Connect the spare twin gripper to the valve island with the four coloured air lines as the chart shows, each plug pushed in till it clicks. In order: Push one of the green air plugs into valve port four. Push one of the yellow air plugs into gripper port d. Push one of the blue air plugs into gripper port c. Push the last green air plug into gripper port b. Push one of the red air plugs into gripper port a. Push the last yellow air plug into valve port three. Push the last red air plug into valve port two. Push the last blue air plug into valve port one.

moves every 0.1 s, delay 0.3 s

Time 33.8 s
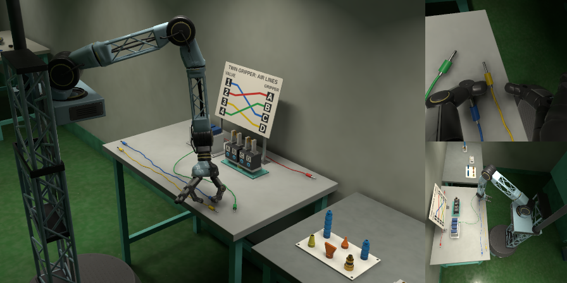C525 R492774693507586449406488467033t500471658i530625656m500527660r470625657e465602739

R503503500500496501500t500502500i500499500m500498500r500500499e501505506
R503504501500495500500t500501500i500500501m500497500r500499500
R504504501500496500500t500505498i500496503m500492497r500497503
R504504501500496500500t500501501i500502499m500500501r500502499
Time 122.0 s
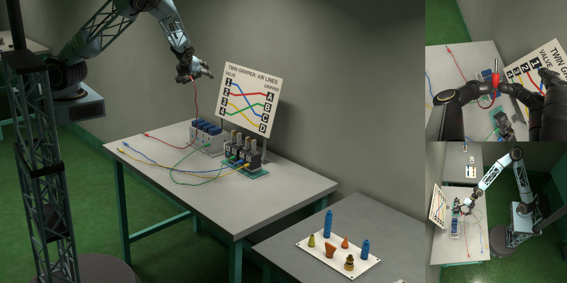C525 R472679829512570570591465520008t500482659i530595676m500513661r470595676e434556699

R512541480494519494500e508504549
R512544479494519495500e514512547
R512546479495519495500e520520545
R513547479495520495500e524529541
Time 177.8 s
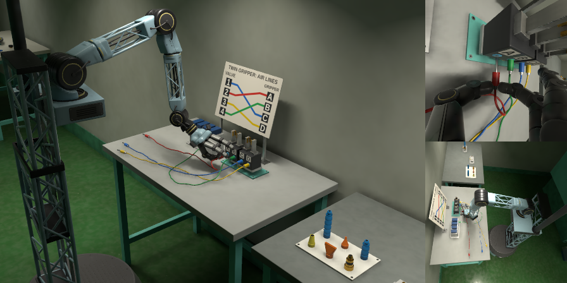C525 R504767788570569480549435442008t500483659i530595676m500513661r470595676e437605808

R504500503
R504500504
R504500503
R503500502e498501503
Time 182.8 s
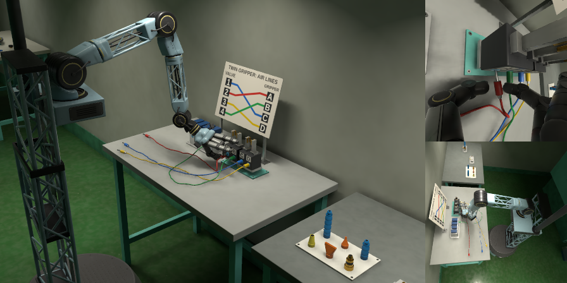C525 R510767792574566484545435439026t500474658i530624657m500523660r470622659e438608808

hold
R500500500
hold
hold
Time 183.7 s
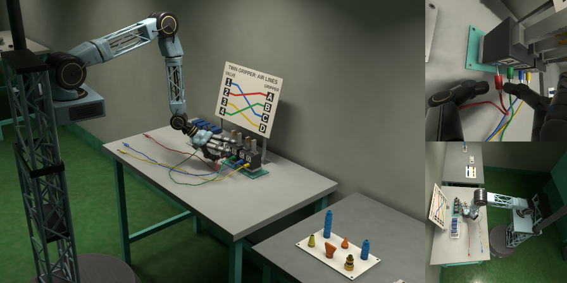C525 R508768791575565488547434441026t500474658i530625657m500523660r470622659e439608806

R498500497501498498500
hold
hold
hold
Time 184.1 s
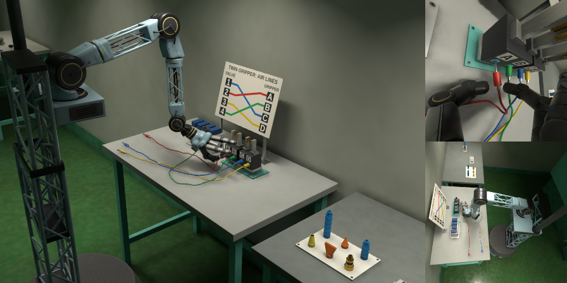C525 R507768789577564491548435441026t500474658i530625657m500523660r470622659e441609804

Rt500504500m500496500r500502498
Rt500505500m500495500
Rm500495500
Rt500504500m500495500r500503497
Rt500503500m500495500
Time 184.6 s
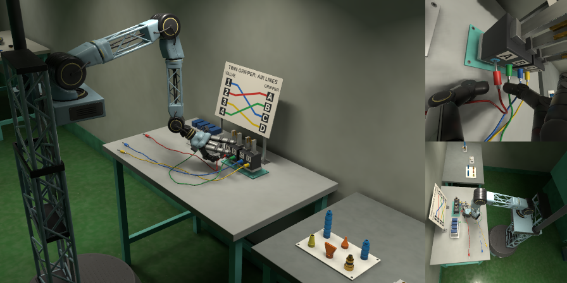C525 R507768789578563493547434441025t500475658i530625657m500523660r470622659e442610803

Rt500503500m500495500
Rt500504500m500495500
Rt500504500m500495500
Rt500504500m500495500
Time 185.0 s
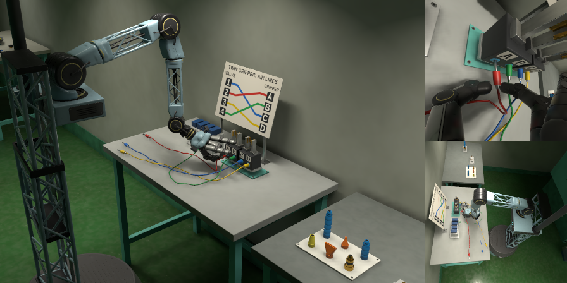C525 R507768788578563493547434441014t500480658i530625657m500517660r470621660e442610803

Rt500502498i500499501m500495497r500503497
Rt500506495i500494505m500488492r500500499
Rt500510492i500493506m500482487r500496503
Rt500511492i500493506m500481487r500494505
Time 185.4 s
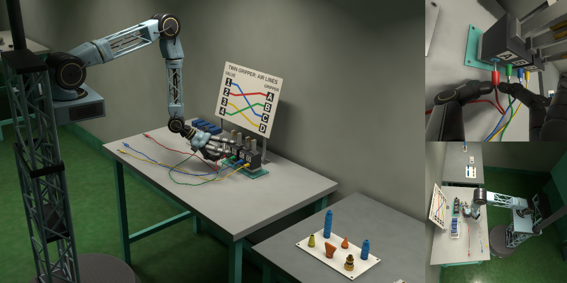C525 R507768788578563493547434441008t500482659i530625657m500514662r470621660e442610803

Rt500513492i500492506m500480487r500495504
Ri500492506r500496503
Ri500492506r500496502
Ri500492505r500497502
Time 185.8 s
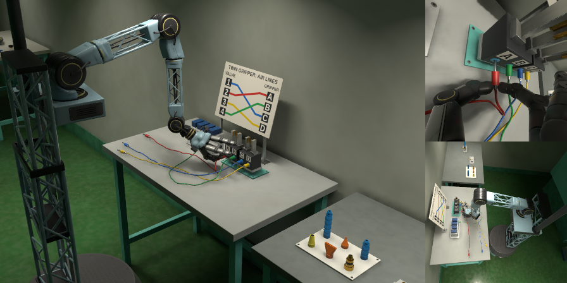C525 R507768788578563493547434441008t500482658i530619662m500513661r470614666e442610803

Ri500492505r500498501
Rr500495503
Ri500494503r500495503
hold
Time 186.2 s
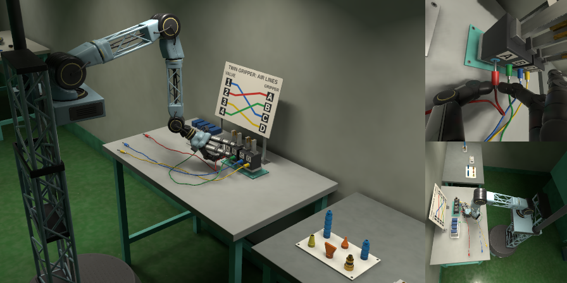C525 R507768788578563493547434441008t500482659i530609669m500513661r470608670e442610803

Rt500517490i500496502m500475483r500497502
R500499501499502501500t500518489i500495502m500473482
R499498502498505502500m500473481
R499497503498507503500t500518488i500496502
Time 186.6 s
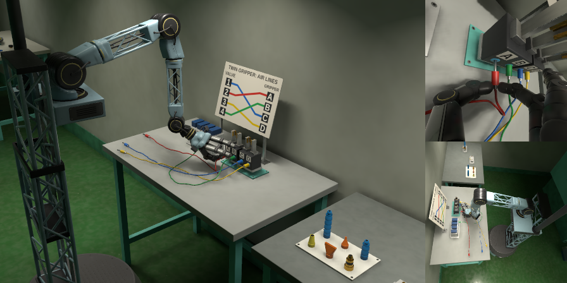C525 R507768788578563493547434441008t500482659i530601673m500513661r470604672e442610803

R499497504498508503500
R499498504497508503500i500498501r500501499
R500498504498506502500
R502499504
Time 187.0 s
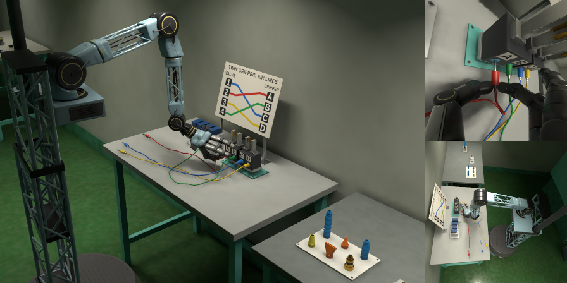C525 R506767789576564487546434440008t500482659i530596675m500513661r470602674e440608806

R503500502r500498501
R503500502
hold
R502499502r500497501
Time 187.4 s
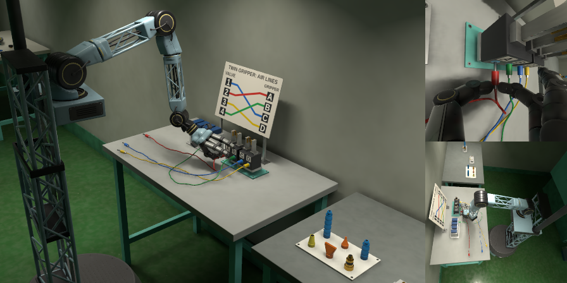C525 R506767790572566480543434438008t500482659i530595676m500513661r470603673e436607809

hold
hold
R505500503501501499500r500497501
R507500505501502499500r500496502
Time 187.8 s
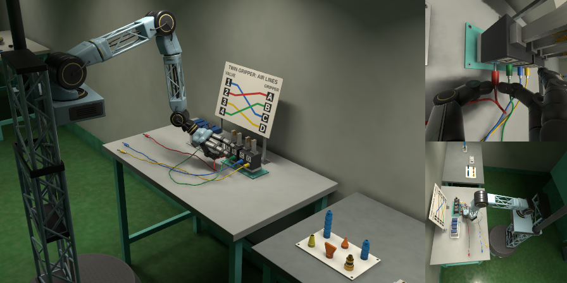C525 R507767791572566480543434438008t500482659i530594677m500513661r470599675e436607809

R509500507501503498500
R509499507501503498500
R510499508501502498500
R512499509
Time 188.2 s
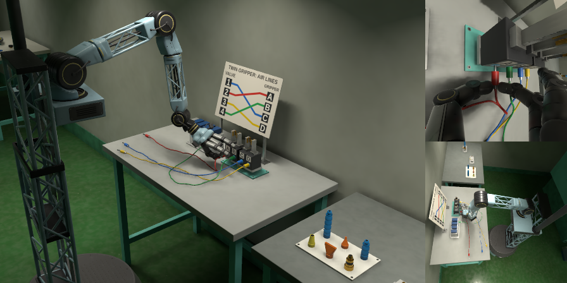C525 R508767792572566479542434437008t500482659i530594677m500513661r470596676e436607809

R511499508
R509499507
R507499505
hold
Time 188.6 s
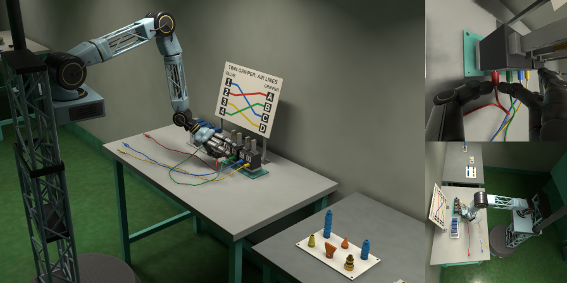C525 R510767794573565478539434436008t500482658i530594677m500513661r470595677e435609811

hold
R503499501
R499499498
R498499498
hold
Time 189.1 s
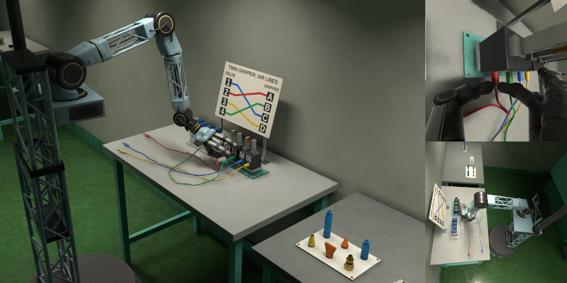C525 R510767794573565478539434436008t500482658i530594677m500513661r470595677e435609811

hold
Rt500509495m500485491
R500500499t500500499m500499500
Rt500499500m500501500
Rt500499500
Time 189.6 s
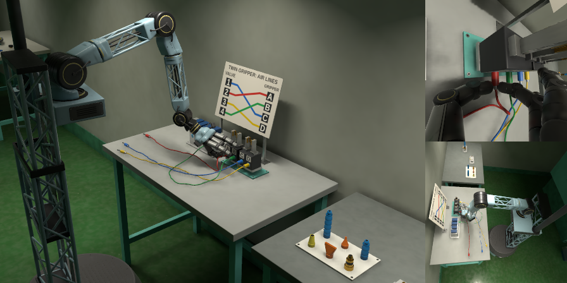C525 R510767794573565478539434436008t500482659i530594677m500513662r470595677e435609811

Rt500499500m500502500
Rt500498500m500502500
Rt500495500i500502499m500505500r500502499
Rt500497500i500516492m500505499r500516491
Rt500499500i500520489r500517491
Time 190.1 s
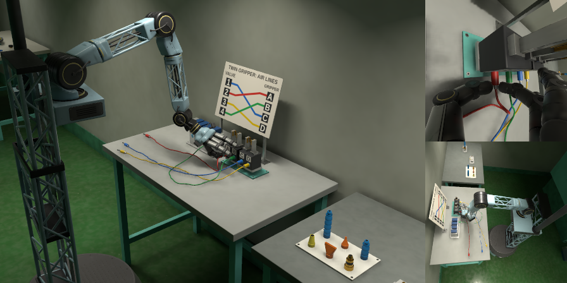C525 R510767794573565478539434436010t500481658i530594677m500514662r470595677e436609810

R499499500t500502500i500518489m500501499r500516490
R497498500t500498499i500512491m500503499r500515489
R494496500t500494499i500510492m500506499r500512490
R489493501501499500500t500492500i500509493m500507500r500510492
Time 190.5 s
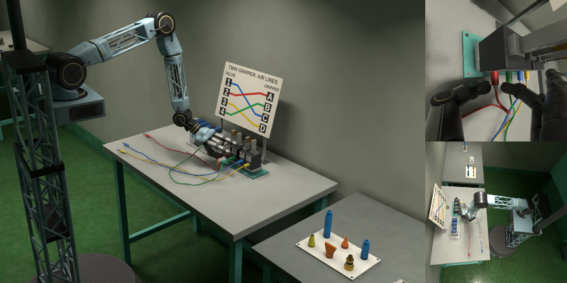C525 R510767793573565478539434436018t500478658i530610668m500519661r470609669e436609810

R484490503501497500500t500494500
R477488504502494501500m500503500
R471487504502491502500i500501498r500501499
R467488504503487503500
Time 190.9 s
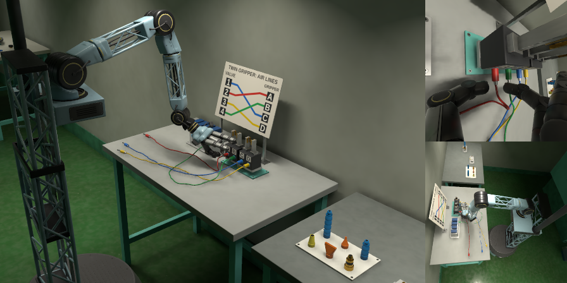C525 R507765794573565479539435435028t500473658i530623658m500525660r470623658e435607811

R463490505504483504500i500503497
R461493508505481505500i500503497
R460495509505481505500i500503497
R459497510504481506500i500503497
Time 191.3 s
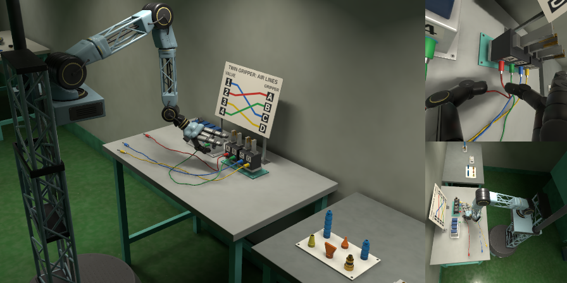C525 R495760796573568492551438440032t500471657i530620661m500526660r470624657e434599808

R459498510504481506500i500503497
R459500511503480506500i500503497
R458502511503480506500
R458503512502480506500i500503497e506501492
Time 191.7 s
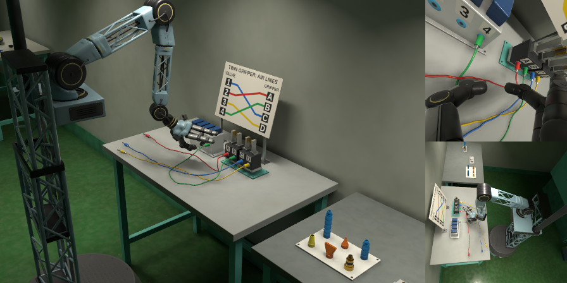C525 R478758801567573515569445453033t500471658i530619662m500527660r470625657e436593802

R458503512502480506500i500503497e504502495
R457504512502480507500
R457505512501480507500i500505496
R458506512500480506500
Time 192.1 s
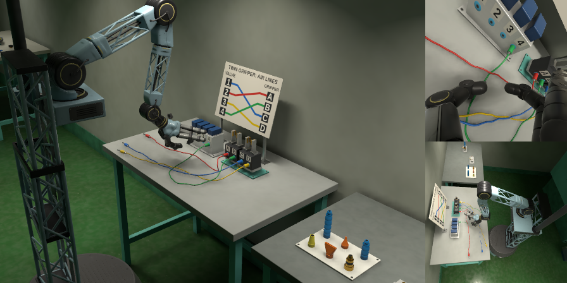C525 R460758806555577534584452473033t500471658i530617664m500527660r470625657e439592798

R458506513500480506500
R457506513500480507500i500505496
R458506513499480507500i500504496
R458506513499480506500e496503507
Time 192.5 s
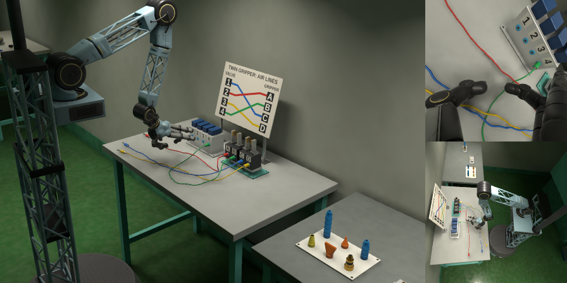C525 R442760811537580547591459497033t500471658i530620662m500527660r470625657e439592798

R457507513499480506500i500504496e494503511
R457508513498480506500e494504510
R458508512497480506500e494503509
R459509512497481506500e493504510
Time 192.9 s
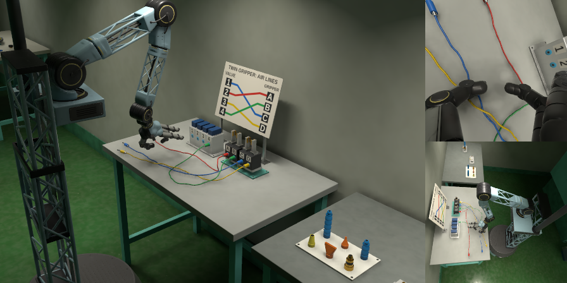C525 R424763817516583553591467523033t500471658i530621661m500527660r470625657e438594800

R458509513498481506500e493505511
R459511513497481506500i500505496e493507512
R460511512497481506500e493507512
R462512512497482505500i500503497
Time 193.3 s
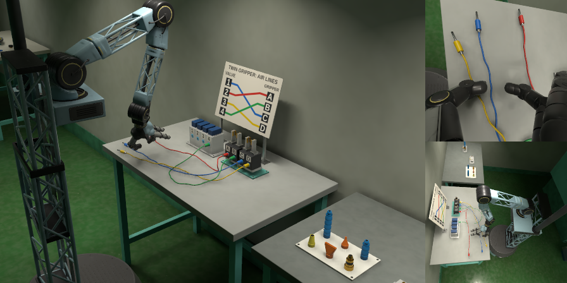C525 R406766822495585552584475549033t500471658i530621660m500527660r470625657e435595805

R465512510497483505500
R471511509497486504500
R477509507498489503500
R484506505499493502500
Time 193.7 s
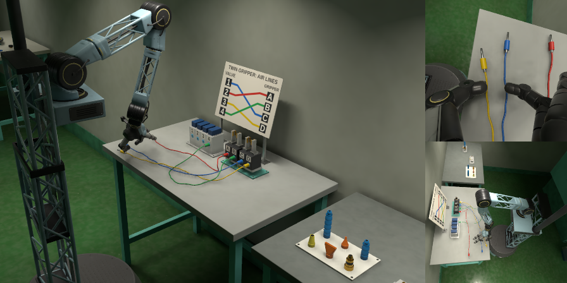C525 R389771827477586545570483570033t500471658i530625657m500527660r470625657e431598811

R490504503499496502500
R496502501499498501500
hold
hold
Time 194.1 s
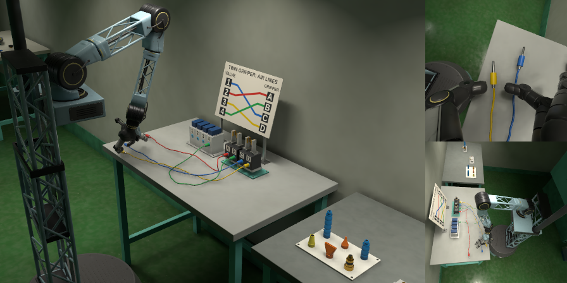C525 R380774830468586539560487579033t500471658i530625656m500527660r470625657e429602814

hold
R500500499
hold
hold
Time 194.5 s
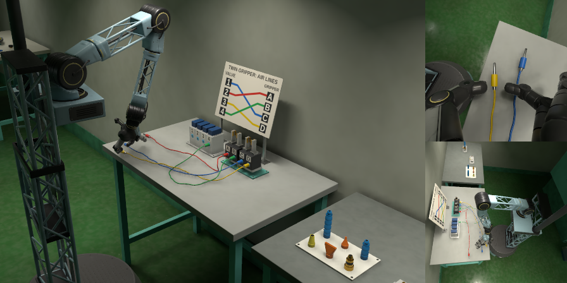C525 R380774830467586538559488580033t500471658i530625656m500527660r470625657e430602814

hold
Rt500504500m500497500
R500501500500499500500t500501500i500499501m500498499
R501503500500498500500t500505498i500495504m500492497r500496504
R501505499500498500500t500502500i500500501m500498500r500501500
R501505499500498500500t500501500m500498500r500499500
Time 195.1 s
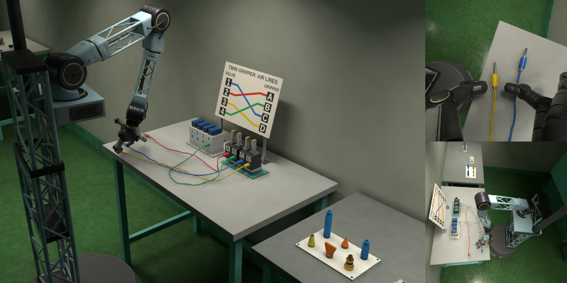C525 R380774830467586538559488580030t500472658i530625656m500525660r470625657e430602814

R501505499500498500500t500505498i500497503m500492497r500498502
R501505500500498500500t500501501i500501499m500500501r500501499
R501505500t500502499i500500501m500497499r500503497
R500505500t500499501i500503497m500504502r500504496
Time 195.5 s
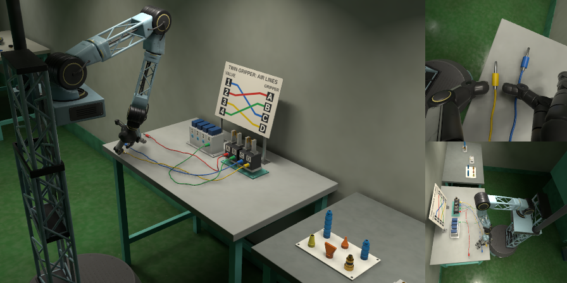C525 R380776830466586537557488582024t500475657i530624658m500522659r470622659e430604814

R500505499r500504496
R500506500t500499501m500503502
R501506500
R500505500i500503497
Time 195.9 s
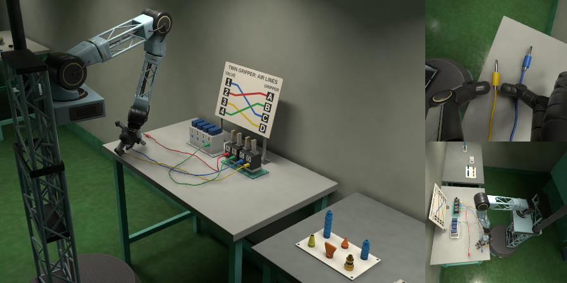C525 R380779829465586536555488582020t500476657i530623658m500520659r470621660e431606814

R500505500i500503497
R500500500i500503497
Ri500503497
Ri500503497
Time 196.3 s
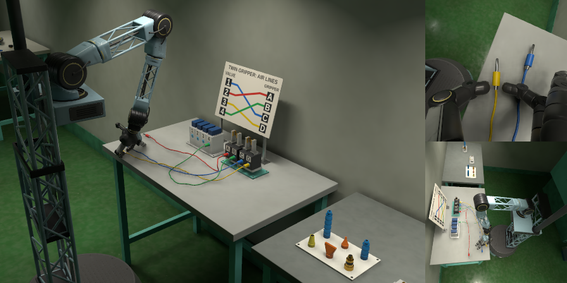C525 R380781829465586536555488582022t500476657i530620661m500522660r470621660e432609814

Ri500503497
Ri500506494
hold
Rt500499501
hold
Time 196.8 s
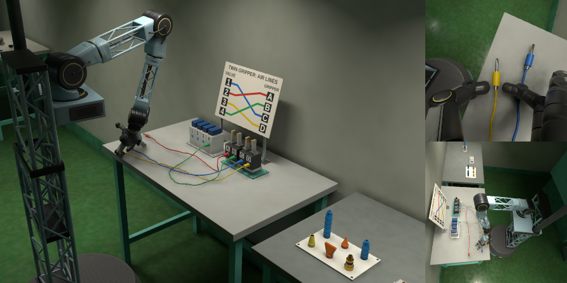C525 R380781830465586536555488582023t500476657i530618663m500522660r470621660e432609814

R500499500t500501501m500498500r500504497
Rt500505501m500495500
Rt500505500m500495500
Rt500505500m500495500
Rt500504500m500495500
Rm500495500
Rt500504500m500495500
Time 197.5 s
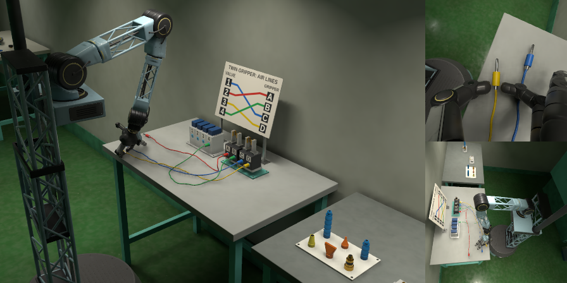C525 R380780830465586536555488582016t500479658i530619662m500518660r470624658e432608814

Rt500500499m500498499
Rt500502498i500504496m500495497r500497503
Rt500503497i500503498m500493496r500495504
Rt500504498i500502498r500495504
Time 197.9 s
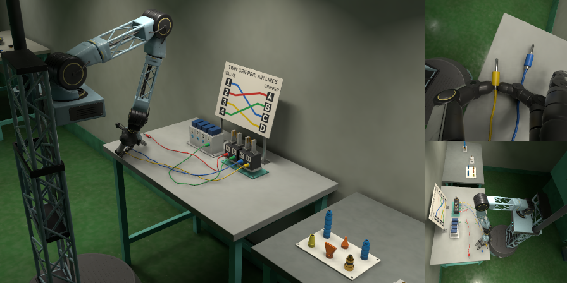C525 R380780830465586536555488582009t500482659i530619662m500514661r470625657e432608814

Rt500505498i500501499r500496503
Ri500499501m500492496r500494505
Rt500506497i500493505r500492506
R500498500i500492506m500491496r500492506
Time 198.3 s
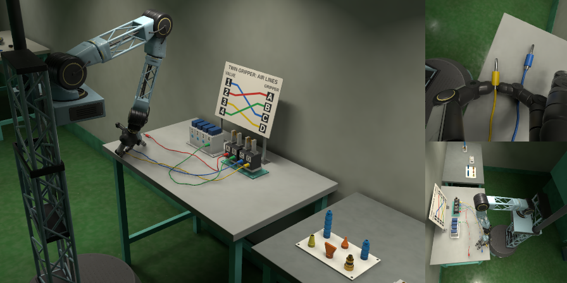C525 R380780830465586536555488582008t500482658i530620662m500513660r470620661e432608814

R502495499500501500500i500492506m500490495r500492505
R506490499501503499500t500507496i500492505m500489494r500492505
R511485500502506499500t500506497i500492505m500490495r500492505
R517482500502510498500i500493504r500492505
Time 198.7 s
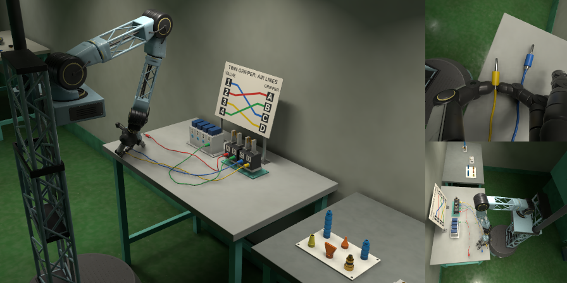C525 R380780830465586536555488582008t500482658i530614665m500513660r470613666e432608814

R523481499503514497500i500493504r500492504
R527483499503517495500t500507496i500494503
R529486499503518495500t500508495i500494503m500488493r500496502
R530489500504518495500t500509495i500495502m500486492r500496502
